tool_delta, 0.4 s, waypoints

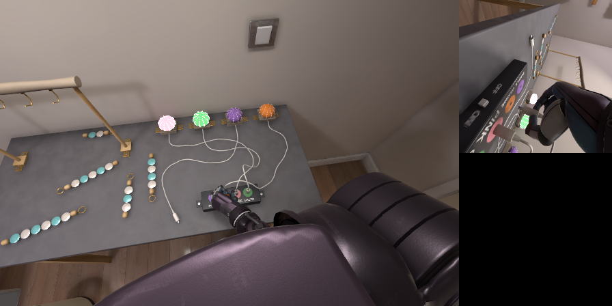R -19 653 221, 6 49 87, -100 -4 9, 3, tips 15 27 90, 15 47 92, 6 38 52, -9 36 47, -18 35 43. Base. Head -24 62. Camera 1531, 0 88 48, 100 0 0

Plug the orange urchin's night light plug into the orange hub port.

R502500500500500500498t501507497i501493497m500500500r500500500l500500500 B500500500
